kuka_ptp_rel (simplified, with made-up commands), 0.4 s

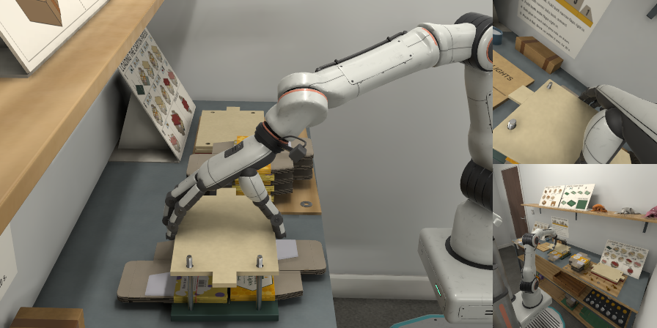R joints -28 12 91 -34 51 25, 657 275 102, 0 3 -100, 100 2 1, 136, tips 22 -33 165, 30 168 165, 6 168 167, -17 168 161, -40 157 139. Torso joints 273. Base. Camera 622 1372 759, 0 -91 -42, -100 0 1

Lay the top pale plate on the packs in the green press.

PTP_REL {A1 -0.09, A2 1.74, A3 4.92, A4 -1.11, A5 -7.22, A6 6.19}
